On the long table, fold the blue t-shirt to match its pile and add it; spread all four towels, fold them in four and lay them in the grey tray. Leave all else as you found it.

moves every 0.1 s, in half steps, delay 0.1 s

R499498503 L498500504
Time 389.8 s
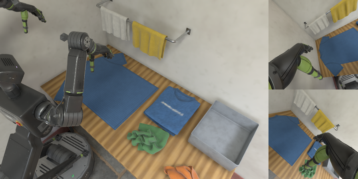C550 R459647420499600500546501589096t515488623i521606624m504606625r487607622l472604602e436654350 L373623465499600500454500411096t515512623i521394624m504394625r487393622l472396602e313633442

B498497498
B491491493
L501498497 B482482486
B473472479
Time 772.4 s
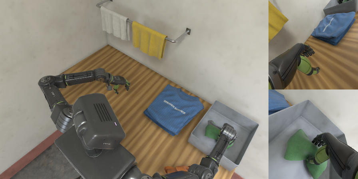C550 R639770384500600500566500575057t515511625i521583625m504583625r487584622l472586610e575717309 L480734448508600503409509460056t515489624i521417626m504417625r488417622l472415609e379690421

hold
hold
Rt500497500i500502500m500502500r500503500l500501500
Rt500496500i500503500m500504500r500504500l500503499
R499496498i500503500m500503500
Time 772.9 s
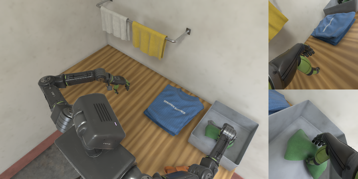C550 R639770384500600500566500575065t515507625i521587625m504587625r487588622l472589609e575717309 L480734448508600503409509460056t515489624i521417626m504417625r488417622l472415609e379690421

hold
Rt500497500i500503500m500502500r500502500l500503499
Ri500503500m500503500r500503500
hold
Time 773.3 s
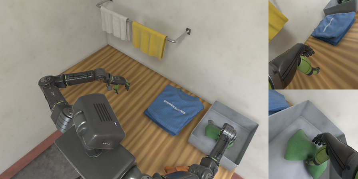C550 R639770384500600500566500575074t515502625i521592625m504591625r487592622l472594608e575717309 L480734448508600503409509460056t515489624i521417626m504417625r488417622l472415609e379690421

hold
Rt500497500i500503500m500503500r500503500l500502499
hold
R499496498t501497500m500503500l500503499
Rt501497500i500502500m500503500r501503500l500504498
Rt500497500i500503500m500503500l500504498
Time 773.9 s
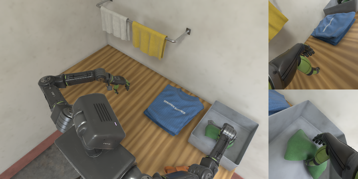C550 R639770384500600500566500575082t515498625i521595625m504595625r487596622l472596607e575717309 L480734448508600503409509460056t515489624i521417626m504417625r488417622l472415609e379690421

R498496497t500497500i500503500m500503500r500503500l500503499
hold
hold
hold
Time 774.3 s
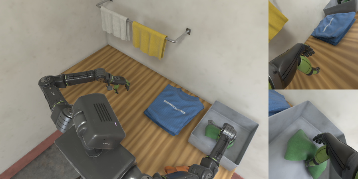C550 R639770384500600500566500575088t515495625i521598625m504598625r487598622l472598606e575717308 L480734448508600503409509460056t515489624i521417626m504417625r488417622l472415609e379690421

R498472497t500499500i500501500m500501500r500501500l500502499
R498448497
R498440497
R497442495501502502500
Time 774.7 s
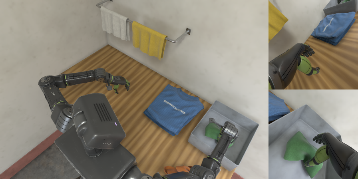C550 R639761384500600500566500575090t515494624i521599625m504599625r487599622l472599605e576715306 L480734448508600503409509460056t515489624i521417626m504417625r488417622l472415609e379690421

R496440493
R495442492
R493444490
R491444487
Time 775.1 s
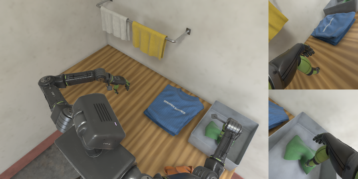C550 R638749383500600500566500575090t515494624i521599625m504599625r487599622l472599605e578712304 L480734448508600503409509460056t515489624i521417626m504417625r488417622l472415609e379690421

R487442484
R487448484
R492466488
hold
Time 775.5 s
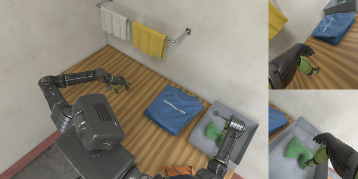C550 R636739380500600501566500575090t515494624i521599625m504599625r487599622l472599605e580710301 L480734448508600503409509460056t515489624i521417626m504417625r488417622l472415609e379690421

hold
hold
R496500498r500499500l500499500
R494500494t500506501i500497501m500498500r500497500l500498501
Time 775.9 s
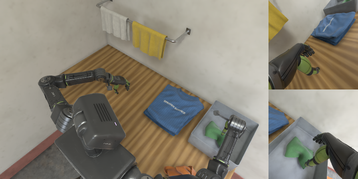C550 R636739380499600500566500575090t515494625i521599625m504599625r487599622l473597606e580710301 L480734448508600503409509460056t515489624i521417626m504417625r488417622l472415609e379691421

R495502492t500504500i500496500m500497500
R495502492t500508501i500496501r500496500l500499501
R493502493t500501499i500498499m500496500
R493502493t500502500i500499500m500498500r500495500l500497501
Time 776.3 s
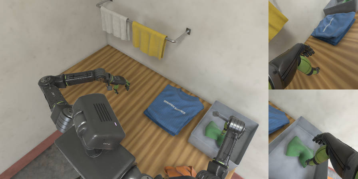C550 R635740379499600500566500575079t515501625i521594626m504595625r487595622l473595607e580711299 L480734448508600503409509460056t515489624i521417626m504417625r488417622l472415609e379691421

R493504493t500513500i500493500m500495500
R493506493t500503500i500496500m500495500r500496500l500495502
R493506493499498498500t500502499m500495500r500496500
R493506493t500500499i500498499m500495500r500496500l500494501
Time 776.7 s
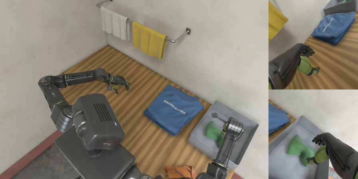C550 R633742378500600500566500575069t515506625i521590626m504590625r487590622l473591609e580713297 L480734448508600503409509460056t515489624i521417626m504417625r488417622l472415609e379691421

R492510491i500497500m500495500r500496500
R492512491t500504500i500496500m500495500r500496500l500495500
R492510491t500505500i500495500m500495500r500495500l500496500
R492512491t500505500i500490500m500495500r500495500l500494500
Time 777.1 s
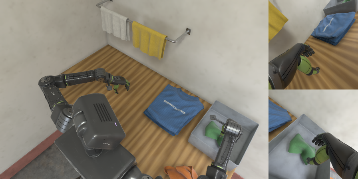C550 R632744377500600500566500575061t515509624i521586626m504584625r487585622l473584609e579715295 L480734448508600503409509460056t515489624i521417626m504417625r488417622l472415609e379691421

R492514491t500505500i500495500m500495500r500495500l500495500
R492514491t500509500i500491500m500495500r500495500l500495500
R492516491t500504500i500495500m500495500r500495500l500495500
R493516493t500508500i500495500m500490500r500494500l500495500
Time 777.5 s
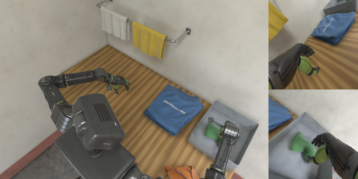C550 R630748375500600500566500575044t515517624i521575626m504577625r487578622l473577609e578717292 L480734448508600503409509460056t515489624i521417626m504417625r488417622l472415609e379691421

R493518493t500503500i500495500m500495500r500495500l500495500
R493520493t500509500i500495500m500495500r500494500l500495500
R494520494t500503500i500494500m500495500r500494500l500495500
R494520494t500509500i500494500r500494500l500495500
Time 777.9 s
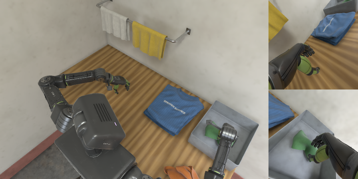C550 R629753374500600500566500575030t515524624i521569626m504569625r487570622l472571609e577719291 L480734448508600503409509460056t515489624i521417626m504417625r488417622l472415609e379691421

R494520494t500504500i500494500m500495500r500494500l500495500
R494518494t500504500i500494500m500495500r500494500l500495500
R494518494t500504500i500495500m500495500r500494500l500495500e500502493
R497516495t500504500i500495500m500495500r500494500l500495500
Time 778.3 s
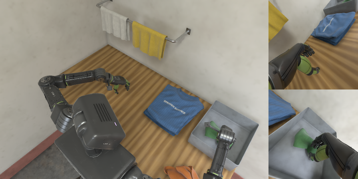C550 R628758373500600500566500575018t515530624i521562626m504563625r487563622l472564609e577720289 L480735448508600503409509460056t515489624i521417626m504417625r488417622l472415609e379691421

R498516497t500504500m500495500
R497516495t500504500i500496500m500495500r500496500l500496500
R495514496t500505500
R496512498t500508498i500495499m500498499
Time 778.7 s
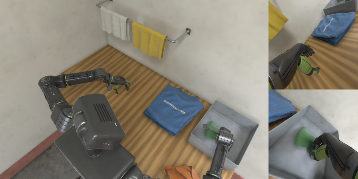C550 R627761372500600500566500575008t516535624i521558626m504558625r487559622l472560609e576722288 L480734448508600503409509460056t515489624i521417626m504417625r488417622l472415609e379691421

R496508498t499502500i500499500m500499500
R499502498
hold
hold
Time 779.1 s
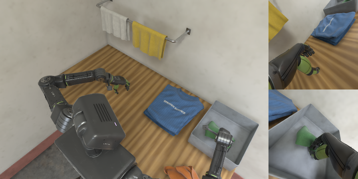C550 R627762372500600500566500575006t515536625i521557626m504557625r487558622l472560609e576722288 L480734448508600503409509460056t515489624i521417626m504417625r488417622l472415609e379691421

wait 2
R502502503507500496500
R508508509512500490500
R509512511516500487500
R509510513517500486500
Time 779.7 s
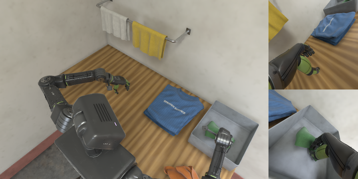C550 R629764375506600507565491575006t515536625i521557626m504557625r487558622l472560609e574724286 L480734448508600503409509460056t515489624i521417626m504417625r488417622l472415609e379691421

R509512513517500486500
R509510511516500487500
R506506506509502492500
hold
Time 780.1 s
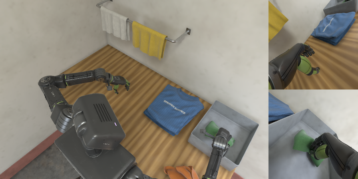C550 R631766377514598517564478574006t515536625i521557626m504557625r487558622l472560609e572728285 L480734448508600503409509460056t515489624i521417626m504417625r488417622l472415609e379691421

hold
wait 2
R500500500
R504502502
R505502504
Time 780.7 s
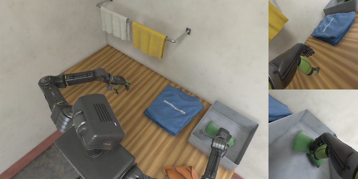C550 R631767378515597517564477573006t515536625i521557626m504557625r487558622l472560609e572728286 L480734448508600503409509460056t515489624i521417626m504417625r488417622l472415609e379691421

R502504503
R502504503
R503504505
R505506504
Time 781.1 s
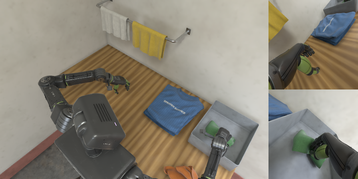C550 R632768379515597517564478573006t515536625i521557626m504557625r487558622l472560609e572728288 L480734448508600503409509460056t515489624i521417626m504417625r488417622l472415609e379691421

R505506504500498500500
R505506504
R503506505
R502508503
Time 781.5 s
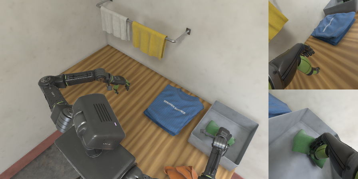C550 R633770380514597517564478574006t515536625i521557626m504557625r487558622l472560609e572728290 L480734448508600503409509460056t515489624i521417626m504417625r488417622l472415609e379691421

R504508502
R504506502
R503508501
R501508502r500500499
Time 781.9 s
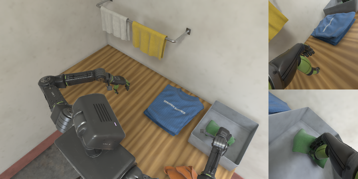C550 R634771381515597517564478574006t515536625i521557626m504557625r487558622l472560609e571728291 L480734448508600503409509460056t515489624i521417626m504417625r488417622l472415609e379691421

R501508502
R501496497
Ri500501500m500501500
hold
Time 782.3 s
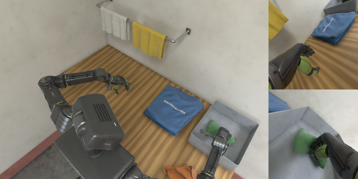C550 R634771382515597517564478574006t515536625i521557626m504557625r488558621l472560609e572728291 L480735448508600503409509460056t515489624i521417626m504417625r488417622l472415609e379691421

Rr500500501
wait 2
R500502500500502500500t500498500i500504499m500503500r500503500l500503500
R501502502t500495500i500507499m500506500r500506500l500505500
R504502502497500502500i500508500m500507501r500507500
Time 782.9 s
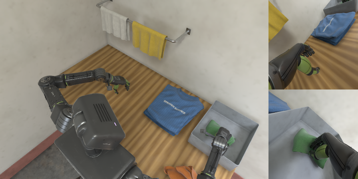C550 R634772382515597517564478573010t515535624i521559624m504559625r488560621l472562609e571728292 L480734448508600503409509460056t515489624i521417626m504417625r488417622l472415609e379691421

R504500502494500506500t500494500i500509500m500509501r500509500l500505500
R502498503494500506500i500507500m500507500r500507500
R502498503495500503500t500495500i499507500m500508500r500508500l500505500
R502500503495500503500i499505501
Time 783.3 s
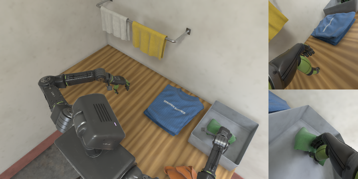C550 R635772383512598513565483574025t515529624i521569624m504569625r488569621l472567609e572726295 L480734448508600503409509460056t515489624i521417626m504417625r488417622l472415609e379691421

R503500501496500505500t500495500i500506501m500506500r500506500l500505500
R503498501496500505500
R501500502t501495500i500506500m500506500r500506500l500505500
R502498503497500502500i500504500r500504500
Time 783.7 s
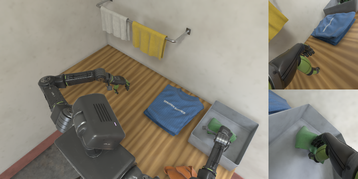C550 R636772383509599510566487574034t514524624i521574625m504574625r488574621l472572609e573725298 L480734448508600503409509460056t515489624i521417626m504417625r488417622l472415609e379691421

R504498502497500502500t500495500i500505500m501505500r500505500l500505500
Rt500496500
R501500502498500501500t500495500i500505500m501504500r500505500l500505500
R503498501497500502500t500496500m500503500
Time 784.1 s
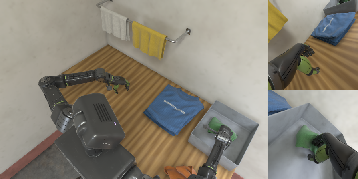C550 R636772384508599509566489574045t515519624i521579625m505579625r488579621l472577609e573723300 L480734448508600503409509460056t515489624i521417626m504417625r488417622l472415609e379691421

R503498501t500495500i500505500m500505500r500505500l500505500
R501500502
R501500502499500503500t500495500i500505500m499505500r500505500l501504500
R501498502l501503500
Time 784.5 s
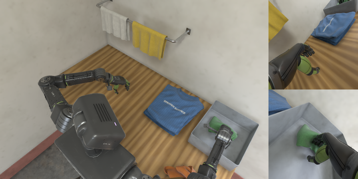C550 R637772384506600507566491575055t515514624i521584625m504584625r488585621l472583609e573722302 L480734448508600503409509460056t515489624i521417626m504417625r488417622l472415609e379691421

R501498502498500501500t500495500i500506500m499505500r500505500l501504500
R503498501l500503500
R503498501498500501500t500495500i501505500m500505500r500505500
R503500501l500501500
